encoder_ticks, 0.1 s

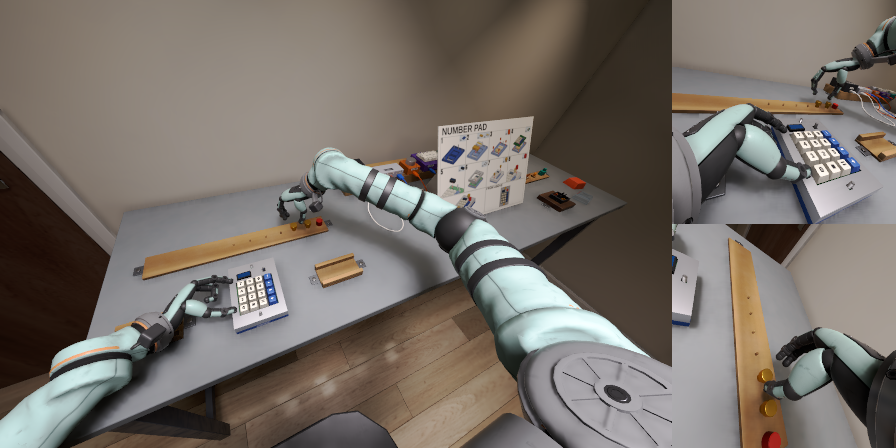R joints 68 48 -46 84 93 -73 18, 620 -139 56, -1 0 -100, 71 71 0, 32, tips 13 17 105, 20 62 106, 5 62 105. L joints 27 44 -34 123 49 -43 91, 457 47 35, -1 -87 -50, -100 1 0, 38, tips 16 -5 105, 15 -73 106, 6 -37 61. Torso joints 189. Base. Camera 174 -35 490, 62 -34 -70, -40 -91 8
2825,2596,1525,3005,3107,1219,2256,32,13,17,105,20,62,106,5,62,105,2350,2553,1665,3452,2606,1556,3082,38,16,-5,105,15,-73,106,6,-37,61,189,0,0,2048

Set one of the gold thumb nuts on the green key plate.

2824,2597,1525,3007,3102,1221,2256,32,13,17,104,20,62,106,5,62,105,2352,2550,1660,3447,2607,1553,3081,37,13,-5,105,12,-73,105,6,-37,61,188,0,0,2048
